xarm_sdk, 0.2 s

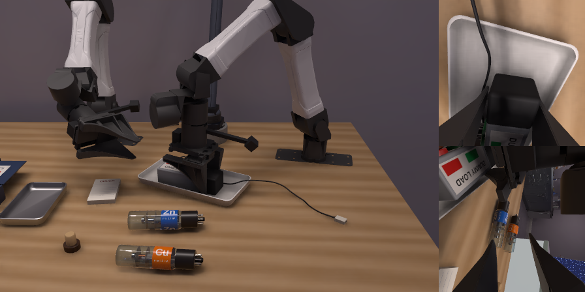R 334 -86 916, 46 82 -35, 9 35 93, 44. L 288 73 821, -1 -7 -100, 98 -20 0, 59. Camera 1096 294 1299, -88 -22 -42, -23 97 -1
right.set_servo_cartesian([334.3, -85.9, 916.5, 110.4, 5.0, 152.3])
right.set_gripper_position(504)
left.set_servo_cartesian([288.5, 73.5, 821.3, -179.9, 3.8, 78.4])
left.set_gripper_position(671)

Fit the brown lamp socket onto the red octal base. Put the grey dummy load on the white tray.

right.set_servo_cartesian([334.4, -85.8, 916.6, 110.5, 5.0, 152.3])
left.set_servo_cartesian([289.2, 72.6, 822.2, -180.0, 4.0, 78.3])
left.set_gripper_position(676)
